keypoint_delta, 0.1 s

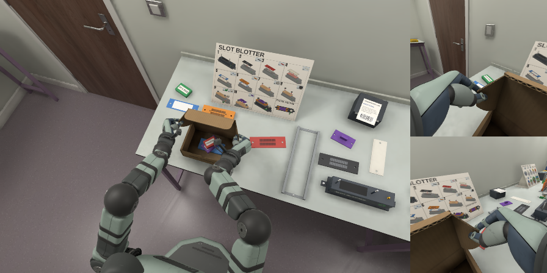R 31 1007 445, -17 60 78, 98 0 21, 0, tips 14 32 104, 15 42 105, 6 38 52, -8 36 47. L -211 1011 527, 60 60 53, 66 0 -75, 0, tips 13 -37 105, 13 -46 106, 5 -38 53, -8 -35 47. Base. Camera 1184, -10 91 41, 99 11 0

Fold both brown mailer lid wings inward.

R478504497506500501506500500t502517493i502482492m500500500r500500500 L515504484497500505496500504t503481491i504521491r500500500 B500500500
